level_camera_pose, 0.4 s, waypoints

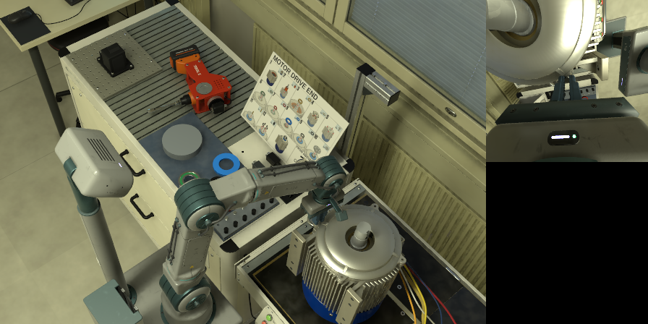R 239 1447 860, 0 100 0, -86 0 -51, 9. Base. Camera 1798, 1 81 59, 100 -2 0
R560862465500600500414500449009 B500500500

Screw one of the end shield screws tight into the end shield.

R560861465500600500400500497000
